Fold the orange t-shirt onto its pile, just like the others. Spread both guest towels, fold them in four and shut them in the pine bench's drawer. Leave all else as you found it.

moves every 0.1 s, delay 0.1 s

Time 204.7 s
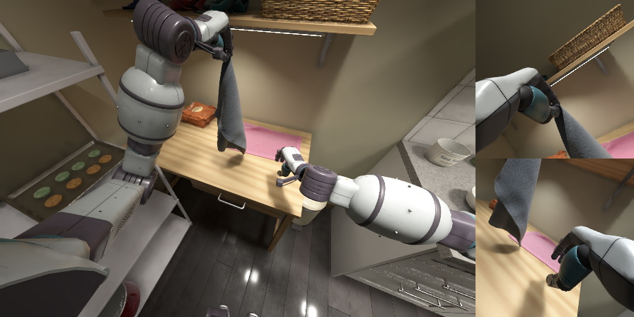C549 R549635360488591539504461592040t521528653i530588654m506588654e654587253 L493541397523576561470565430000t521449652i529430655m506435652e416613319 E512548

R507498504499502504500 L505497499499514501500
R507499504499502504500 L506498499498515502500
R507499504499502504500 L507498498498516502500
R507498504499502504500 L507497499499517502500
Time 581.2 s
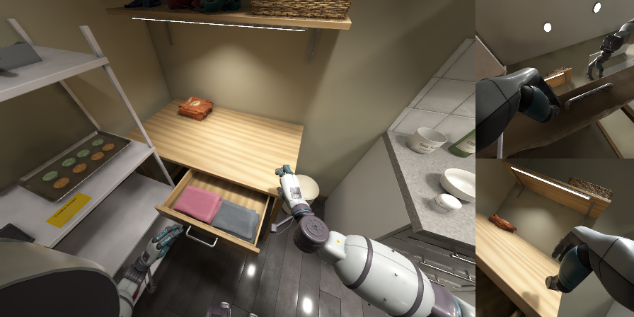C549 R548644345497571571497429571050t521523653i530593655m505593655e645618220 L435692307565517574489598487000t521447652i530434654m506437653e401641180 E512548

L504500509
L504500510
L504499510500499500500t502490497i499507498m500503499
L504500511t503480492i499513494m501506497
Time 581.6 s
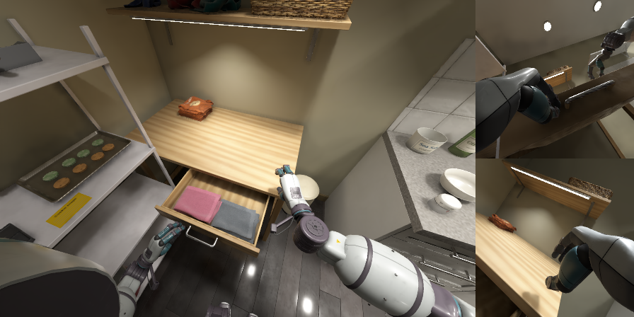C549 R548644345497571571497429571050t521523653i530593655m505593655e645618220 L436692310565517574489599487000t520450652i531434654m506436654e402643182 E512548

L505500513500498501500t503478491i499514494m501505498
L507501517t502486494i499508496m500501500
L508501519500499500500t501494498i499503499m499498502
L508501521500499500500t500502500i499498500m499496503
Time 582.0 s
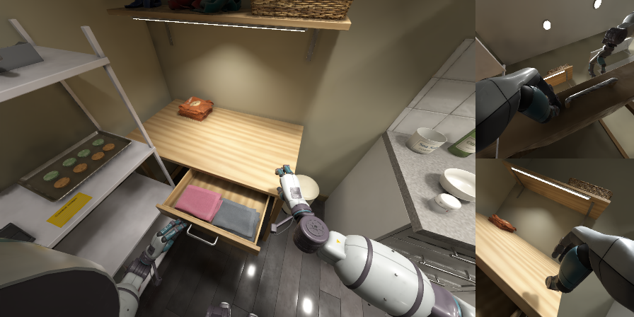C548 R548644345497571571497429571050t521523653i530593655m505593655e645618221 L437692314563517575488598487000t521447651i531436654m507440651e404644184 E512548

L508501521500499500500t500503500i500498500
L508501522500499500500t500502500i500499500m499496503
L509501523500499500500e510509514
L509501524500498500500e510510515
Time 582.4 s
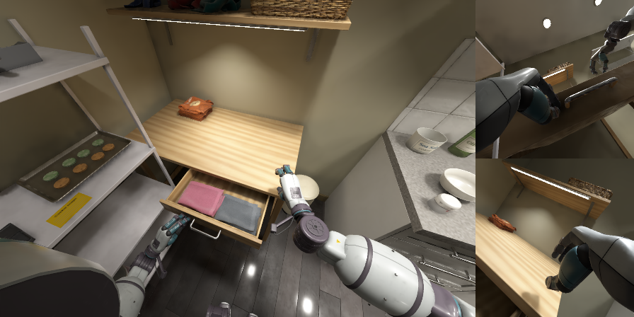C549 R548644345497571571497429571050t521523653i530593655m505593655e645618220 L440692321562517577489599487000t521450651i531433654m506440651e405646188 E512548

L510501525i500501500e508509516
L510501526500499500500e506508517
L510501526500499500500
L510501526500499500500t499499500m500495504
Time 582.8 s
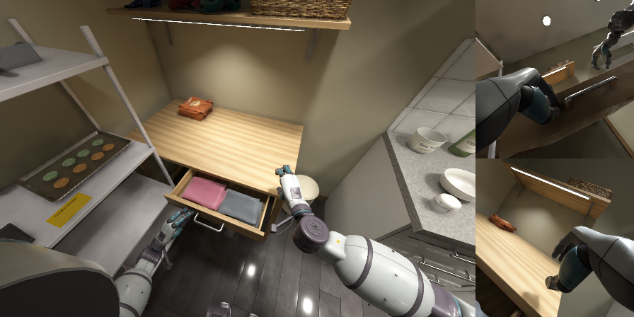C549 R548644345497571571497429571050t521523653i530593655m505593655e645618220 L443692329560517578489599487000t521450651i531434654m506440650e409650193 E512548

L510501526499499500500i499501500m500496504
L510501527499499500500
L510501526500499500500t499499500i499501500
L510501526500498500500
